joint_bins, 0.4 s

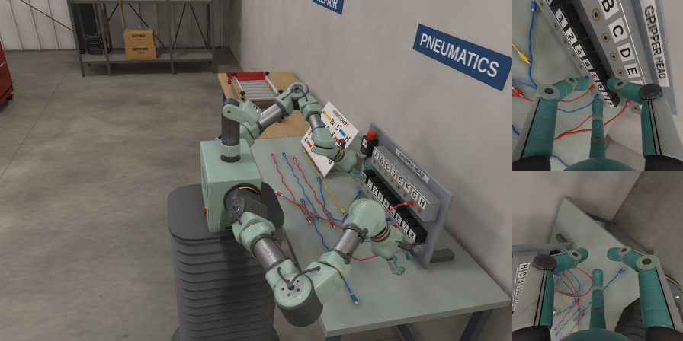R joints 145 85 -119 124 -124 94 10, 450 -437 326, 61 1 -79, -79 0 -61, 32, tips 0 -24 146, 21 12 147, -20 12 147. L joints 119 21 -111 120 -153 97 80, 570 65 306, 79 7 -61, 61 4 79, 31, tips 0 24 146, 20 -12 147, -20 -12 146. Torso joints 406. Base. Camera -152 -1137 1112, 20 83 -52, 98 -21 4

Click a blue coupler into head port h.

128 129 128 127 128 128 126 56 128 128 128 128 128 128 128 128 128 128 126 128 127 128 129 128 56 128 128 128 128 128 128 128 128 128 128 128 128 128
